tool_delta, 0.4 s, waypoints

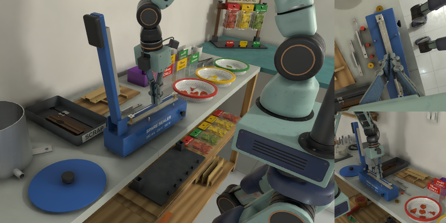R -7 409 820, 12 98 16, 80 0 -61, 3. Base. Camera 1307, 3 49 87, 100 -7 0

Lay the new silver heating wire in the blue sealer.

R497500515500500500497 B500500500
